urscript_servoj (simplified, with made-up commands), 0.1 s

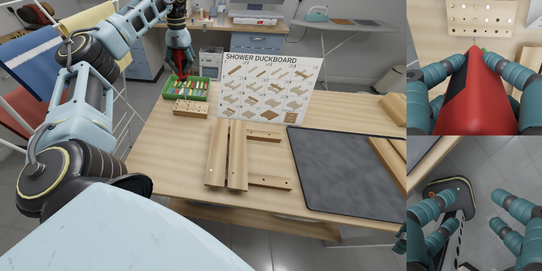R joints 65 80 -59 123 -90 97 -36, 389 -318 151, 0 1 -100, -20 -98 -1, 35, tips 19 -26 131, 19 26 131, -19 26 131, -19 -26 131. L joints 104 60 -86 65 -90 108 -56, 518 462 261, -1 0 -100, 48 -88 0, 15, tips 21 15 129, 19 -16 130, -19 -15 129, -19 18 130. Torso joints 740. Base. Head 37 52. Camera 115 47 554, 49 38 -78, 61 -80 0
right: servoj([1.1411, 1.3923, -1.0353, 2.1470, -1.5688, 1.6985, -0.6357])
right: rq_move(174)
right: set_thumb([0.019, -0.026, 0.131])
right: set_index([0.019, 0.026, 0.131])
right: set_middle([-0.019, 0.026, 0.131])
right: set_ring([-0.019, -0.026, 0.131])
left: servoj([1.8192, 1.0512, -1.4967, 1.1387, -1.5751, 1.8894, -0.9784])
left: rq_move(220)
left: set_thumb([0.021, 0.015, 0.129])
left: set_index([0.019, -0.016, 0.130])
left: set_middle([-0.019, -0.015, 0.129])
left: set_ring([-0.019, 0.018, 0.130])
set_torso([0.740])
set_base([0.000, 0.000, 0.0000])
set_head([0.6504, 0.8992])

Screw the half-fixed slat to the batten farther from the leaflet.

right: servoj([1.1406, 1.3923, -1.0357, 2.1461, -1.5698, 1.6973, -0.6365])
right: rq_move(175)
right: set_middle([-0.019, 0.026, 0.132])
right: set_ring([-0.019, -0.026, 0.132])
left: servoj([1.8510, 1.0863, -1.4441, 1.4032, -1.4856, 1.9673, -0.7263])
left: rq_move(254)
left: set_thumb([0.018, -0.015, 0.111])
left: set_index([0.019, 0.028, 0.096])
left: set_middle([-0.019, 0.028, 0.095])
left: set_ring([-0.019, -0.028, 0.095])
set_base([0.000, 0.000, -0.0004])
